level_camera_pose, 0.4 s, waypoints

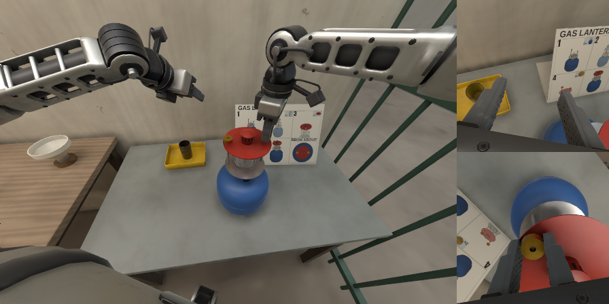R 110 271 342, 0 100 0, -44 0 -90, 25. L -113 200 441, 28 66 70, 93 0 -37, 59. Base. Head 17 45. Camera 610, 0 71 71, 100 0 0
R528568336500600500456500410025 L472550360528566570593500463059 B500500500 E500500

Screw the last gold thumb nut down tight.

R528568335500600500541500409040 E499500
